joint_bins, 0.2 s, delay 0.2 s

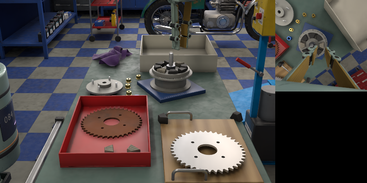R joints -19 35 103 0 43 67, 746 248 182, 0 0 -100, 74 67 0, 32. Torso joints 158. Camera 635 -1069 561, -4 91 -41, 100 4 -1

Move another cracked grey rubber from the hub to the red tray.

128 128 128 127 128 128 47 128
